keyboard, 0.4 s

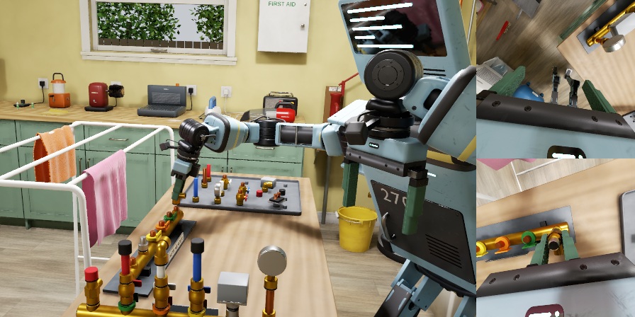R -176 442 1253, -25 97 4, 16 0 99, 24. L 224 233 611, 0 100 0, -50 0 87, 110. Base. Camera 556, 1 25 97, 100 -4 0

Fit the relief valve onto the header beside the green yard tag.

R> f12 l1 x11
